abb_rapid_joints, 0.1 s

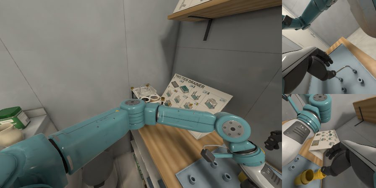R joints 120 69 -96 129 69 -49 28, 520 -197 232, 34 4 -94, 71 64 28, 36, tips 15 21 124, 24 72 125, 6 72 126. L joints 92 2 -80 85 107 -59 -42, 396 -166 138, -6 -19 -98, 43 88 -20, 24, tips 15 -28 124, 24 -66 125, 7 -67 125. Torso joints 208. Base. Head 34 29. Camera 187 50 507, 73 48 -49, 55 -83 0
T_ROB_R: MoveAbsJ [120.5,68.7,-96.2,129.3,68.9,-48.5,28.0], vmax, fine, tool0;
T_ROB_R: g_MoveTo 36.1;
T_ROB_R: Set_thumb [14.7,21.1,124.2];
T_ROB_R: Set_index [23.8,72.2,125.1];
T_ROB_R: Set_middle [6.4,72.1,125.6];
T_ROB_L: MoveAbsJ [91.9,2.4,-80.1,85.3,107.4,-58.5,-41.7], vmax, fine, tool0;
T_ROB_L: g_MoveTo 23.6;
T_ROB_L: Set_thumb [14.8,-27.9,123.9];
T_ROB_L: Set_index [23.7,-66.3,125.3];
T_ROB_L: Set_middle [6.8,-66.7,125.4];
Set_torso [207.9];
Set_base [0.0,0.0,0.0];
Set_head [33.7,29.3];

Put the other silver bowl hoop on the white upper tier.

T_ROB_R: MoveAbsJ [120.4,68.7,-96.2,129.3,68.7,-48.4,28.1], vmax, fine, tool0;
T_ROB_R: g_MoveTo 35.6;
T_ROB_R: Set_thumb [14.7,21.3,125.0];
T_ROB_R: Set_index [23.7,72.0,125.9];
T_ROB_L: MoveAbsJ [89.9,-2.5,-81.7,77.6,111.7,-61.3,-51.2], vmax, fine, tool0;
T_ROB_L: g_MoveTo 23.7;
T_ROB_L: Set_thumb [14.9,-27.3,124.0];
T_ROB_L: Set_index [23.7,-65.9,125.4];
Set_base [0.1,0.2,0.0];
